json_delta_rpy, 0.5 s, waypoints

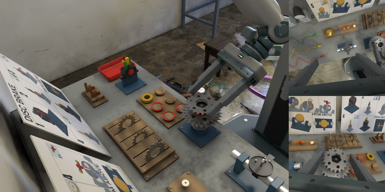R 572 59 975, 77 -12 -62, -15 -99 1, 87. L 589 342 1163, 0 0 -100, 0 -100 0, 128. Base. Camera 926 420 1430, -33 -68 -66, -86 50 -8

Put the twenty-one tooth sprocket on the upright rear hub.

{"right": {"position": {"x": -0.4, "y": 0.0, "z": -4.1}, "rotation": {"roll": 0.1, "pitch": -0.4, "yaw": 0.0}, "grip": 0.62}, "left": {"position": {"x": -0.4, "y": 0.6, "z": -0.1}, "rotation": {"roll": 0.0, "pitch": -0.1, "yaw": 0.0}}, "base": {"forward": -0.2, "left": 0.0, "turn_left": 0.0}}
